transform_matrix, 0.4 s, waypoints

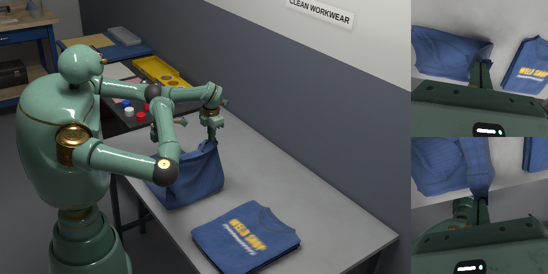R 369 -97 250, 0 1 -100, 37 -93 -1, 2. L 578 -12 251, 5 2 -100, 38 -92 0, 2. Base. Camera 251 -1412 1194, 18 82 -55, 98 -19 3
right matrix: 0.929 0.371 -0.005 0.369 0.371 -0.929 0.006 -0.097 -0.002 -0.008 -1.000 0.250; gripper: 0.002
left matrix: 0.923 0.382 0.045 0.578 0.381 -0.924 0.019 -0.012 0.049 0.000 -0.999 0.251; gripper: 0.002
base: 0.000 0.000 0.000

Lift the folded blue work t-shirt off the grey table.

right matrix: 0.929 0.371 -0.005 0.369 0.371 -0.929 0.008 -0.098 -0.002 -0.009 -1.000 0.250; gripper: 0.000
left matrix: 0.923 0.381 0.045 0.579 0.381 -0.924 0.020 -0.012 0.050 -0.001 -0.999 0.251; gripper: 0.000
base: -0.020 0.060 0.000
